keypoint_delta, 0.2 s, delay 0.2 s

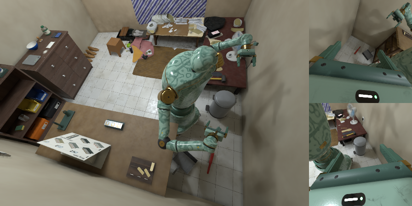R 308 982 313, 50 47 73, 86 -18 -48, 110. L 606 920 778, -5 44 -90, -99 -13 -1, 110. Base. Camera 1141, -13 87 47, 99 14 0

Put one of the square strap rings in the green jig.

R456502492582485462466513500 L500501500 B500500500
